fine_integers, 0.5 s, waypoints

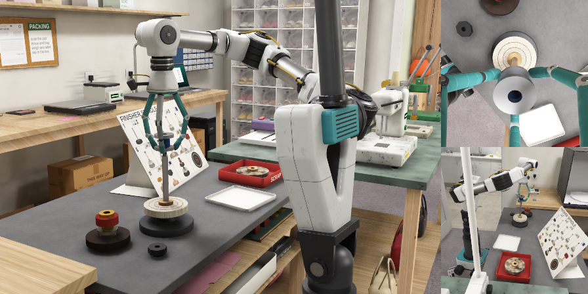R 465 51 228, 0 0 -100, 57 -82 0, 45, tips 0 -28 198, 26 15 199, -25 15 199. Base. Camera -404 931 519, 60 -77 -23, -79 -61 0
46538,5142,22797,-29997,-9328,-16,4495,0,-2792,19827,2554,1463,19905,-2501,1519,19918,0,0,0

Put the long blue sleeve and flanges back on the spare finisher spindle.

46580,5117,13223,-30023,-9211,-8,3006,0,-1048,19403,220,74,19107,-200,90,19159,-5,-14,1
